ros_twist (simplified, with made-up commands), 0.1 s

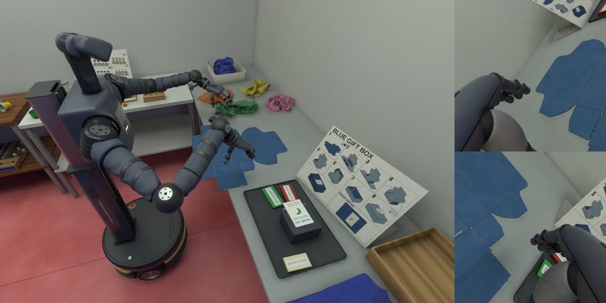R 578 -235 174, -9 -2 -100, 97 25 -9, 96, tips 15 -12 123, 21 106 124, 4 106 126, -13 107 122, -28 104 102. L 625 244 169, 29 -19 -94, -73 59 -34, 96, tips 15 12 123, 21 -105 124, 4 -106 125, -13 -107 122, -28 -104 102. Base. Camera 346 -945 867, 19 73 -66, 96 -27 -2

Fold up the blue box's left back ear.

right_twist: {linear: {x: 0.000, y: 0.000, z: 0.000}, angular: {x: 0.00, y: 0.00, z: 0.00}}
right_gripper: {position: 0.096}
right_thumb: {thumb_x: 0.000, thumb_y: 0.000, thumb_z: 0.000}
right_index: {index_x: 0.000, index_y: 0.000, index_z: 0.000}
right_middle: {middle_x: 0.000, middle_y: 0.000, middle_z: 0.000}
right_ring: {ring_x: 0.000, ring_y: 0.000, ring_z: 0.000}
right_little: {little_x: 0.000, little_y: 0.000, little_z: 0.000}
left_twist: {linear: {x: 0.006, y: -0.016, z: -0.001}, angular: {x: 0.07, y: -0.07, z: -0.03}}
left_gripper: {position: 0.096}
left_thumb: {thumb_x: 0.000, thumb_y: 0.000, thumb_z: 0.000}
left_index: {index_x: 0.000, index_y: 0.000, index_z: 0.000}
left_middle: {middle_x: 0.000, middle_y: 0.000, middle_z: 0.000}
left_ring: {ring_x: 0.000, ring_y: 0.000, ring_z: 0.000}
left_little: {little_x: 0.000, little_y: 0.000, little_z: 0.000}
cmd_vel: {linear: {x: 0.000, y: 0.000}, angular: {z: 0.00}}
